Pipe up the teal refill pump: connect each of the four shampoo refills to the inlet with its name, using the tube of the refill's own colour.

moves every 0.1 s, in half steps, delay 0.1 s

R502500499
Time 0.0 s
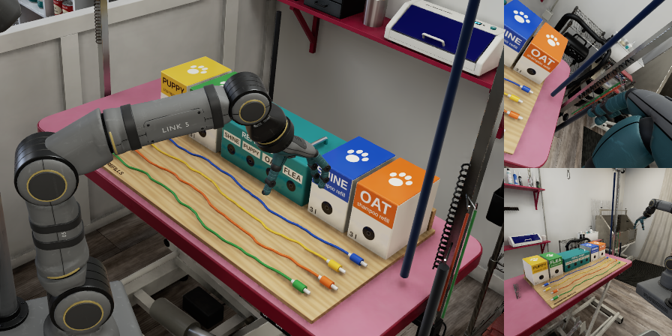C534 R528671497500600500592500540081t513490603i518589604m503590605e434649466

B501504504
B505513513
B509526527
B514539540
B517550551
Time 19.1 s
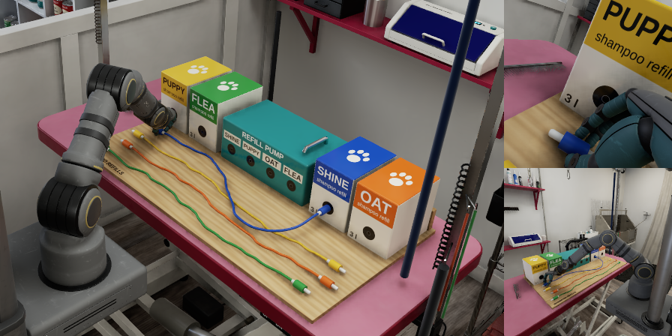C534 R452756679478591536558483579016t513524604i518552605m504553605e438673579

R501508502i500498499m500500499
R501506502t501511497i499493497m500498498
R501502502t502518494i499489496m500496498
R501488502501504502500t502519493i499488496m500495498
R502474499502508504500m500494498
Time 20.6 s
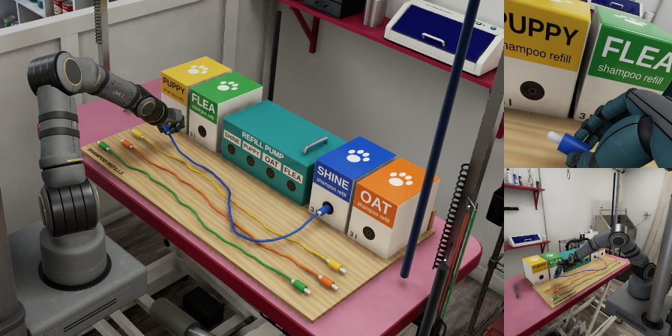C534 R459745661481587546592500539012t513527604i517550605m504552605e411665571

R532488444499544516500
R536488446499544516500
R539490449499542516500t501514495i500490496m500494497
R544494449497542517500t501512496i500492497m500495497
R547496452497542517500m500495498e479526515
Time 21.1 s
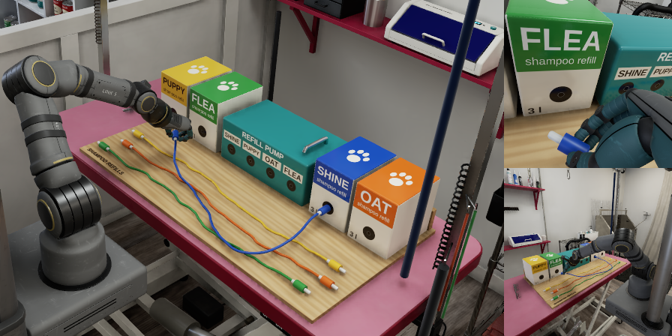C534 R466742649486585551599513506012t512526604i518550605m503551605e399668569

R551498454497544517500
R555500459497544517500
R559502462497544517500
R560502463499542516500
R560502463499542516500
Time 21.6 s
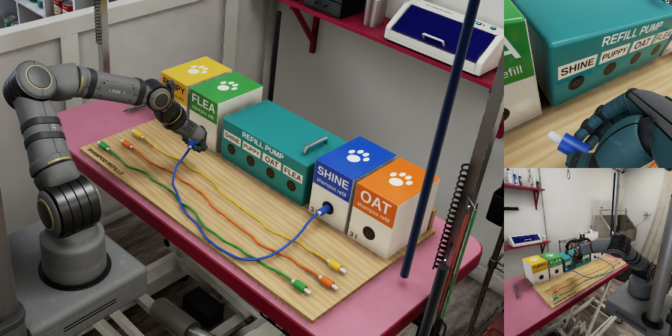C534 R478742640492584553593526473012t513526604i518550605m503551605e397673573

R556504470499542516500
R555510477497542517500
R552516492497542517500t501513496
R547522504499540516500t501515495i499491497m500494497
R535522512500532513500t502517494i499490496
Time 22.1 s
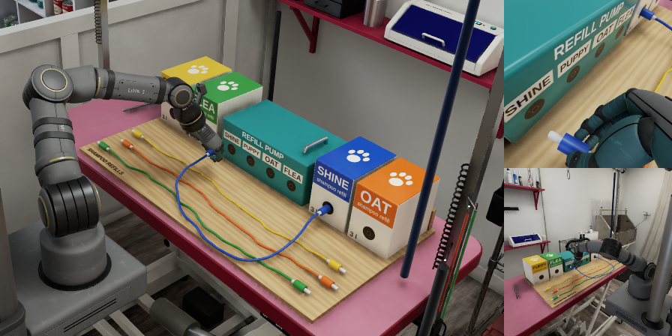C534 R490744635499584554575537444012t513526604i518550605m503551605e404678581

R523518511500522509500t502518494i499489496m501493497
R513510507i500489496
R506504504501504502500t501512496i500493497m501496498
Ri500493498
Rm500495498
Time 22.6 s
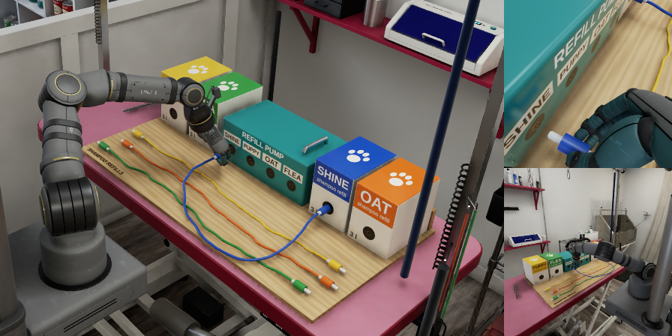C534 R494747637501584554565540435012t513526604i518550605m504551605e410684586

hold
R502498499
R504498503503502496500
R508498507506504495500
R510500511508506494500
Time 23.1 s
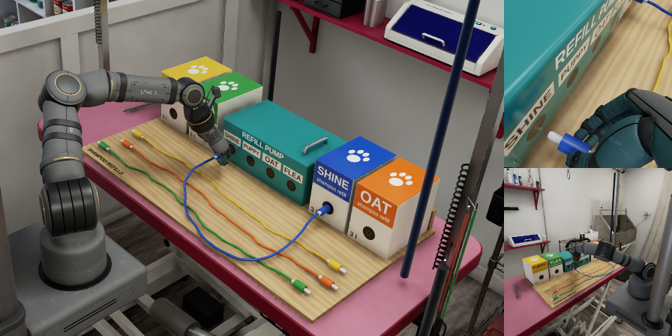C534 R495747638503584555565540435012t513526604i518550605m504552605e410684586

R512500514506504495500
R513500513
R515500513501502497500
R515500513
R514500511
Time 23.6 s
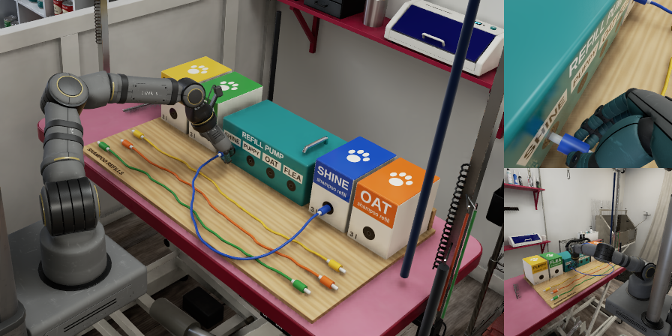C534 R497747641507582557564540435012t512526604i518550605m504552605e410686587

R509498509i500491497
Rt502514495i500490496m500493497
Rt503516495i499489496
Rt503517495
R504500503t503517494
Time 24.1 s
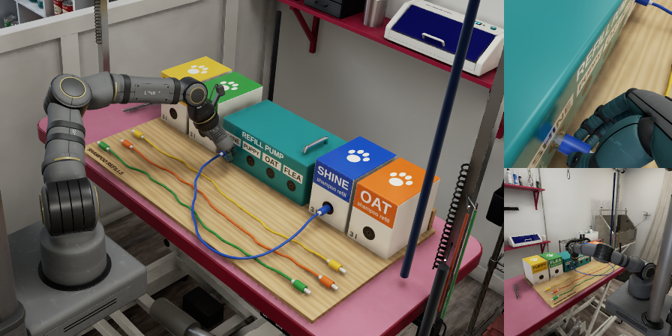C534 R498747642507582557564540434012t512527604i518550605m503552605e412687588

Rt502513496i500492497m500494498
R506500504t501504499i500497499m500498499
R507500505t500499500i500501500m500501500
Rt500499500i500501500
R502500504t501498500i500502500m500502500
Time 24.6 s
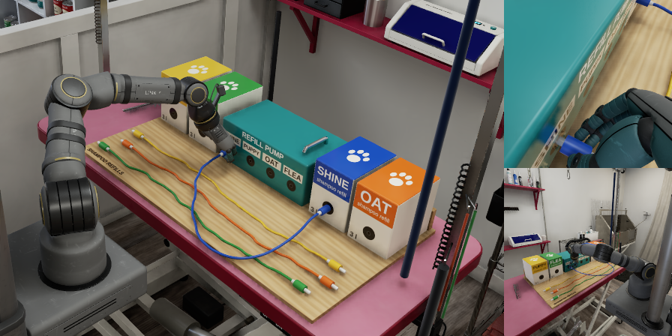C534 R499747642507582557564540435015t511525604i517551605m503553605e412687588

R488502490499498503500t501498500i500502500m500502500
R475504477497496504500t501497500i500503500m500503500
R469506469497496504500t500498500i500503500e468486485
R470504470497496504500t500499500e469490487
R480504479i500502500e479494490
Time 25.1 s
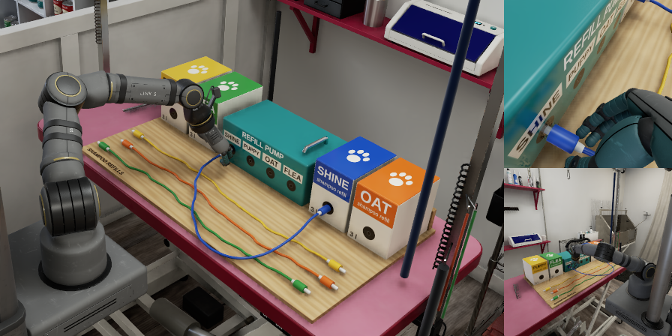C534 R495748639505582556565540435021t512522604i517555605m503556605e410685587

Rt501503500i500497500m500497500
R502500499t501505500i500495500m500495500
R506500504i500495500m500495500
Rt501504500i500495500m500495500
Rt500503500i500495500m500495500
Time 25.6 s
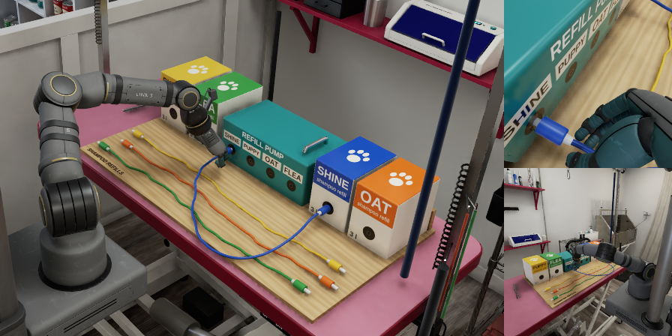C534 R493749638504583556565541436012t513527604i517551605m503552605e407684586

R506498504t500503500i500494500m500495500
R511498508t500504500i500494500m500494500
R516498514i500495500m500494500
R519500515t500504500i500499499m501494500
R521500519t501500500i500499499m501494500
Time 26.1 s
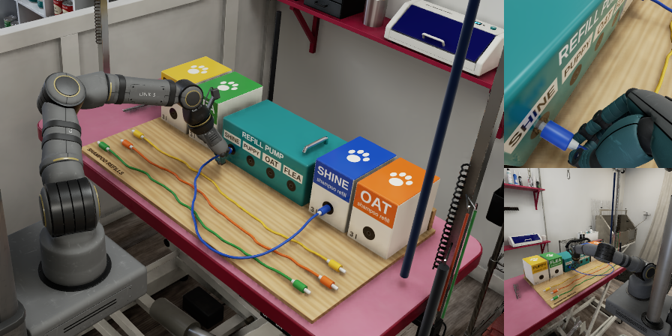C534 R495748639503583556565541435003t511530605i518546607m503544606e409685586

R521500521t502505499i500492498m500497499
Rt503512497i500489496m500496497
Rt504518494i499487495m500495496
hold
R511500513
